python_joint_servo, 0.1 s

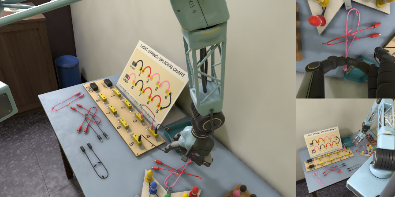R joints 57 63 12 98 -4 15 -131, 549 -482 73, 18 3 -98, 11 99 5, 0, tips 0 -11 158, 30 95 176, 0 9 160, -30 95 176. Torso joints 707. Base. Camera -15 -559 751, 70 36 -61, 52 -85 9
arm.servo_j([0.998, 1.094, 0.205, 1.715, -0.076, 0.255, -2.293])
arm.gripper.move(0.000)
arm.move_thumb(0.000, -0.011, 0.158)
arm.move_index(0.030, 0.095, 0.176)
arm.move_middle(0.000, 0.009, 0.160)
arm.move_ring(-0.030, 0.095, 0.176)
torso.move(0.707)
base.move(0.000, 0.000, 0.000)

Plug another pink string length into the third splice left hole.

arm.move_thumb(0.000, -0.003, 0.153)
arm.move_middle(0.000, -0.003, 0.152)
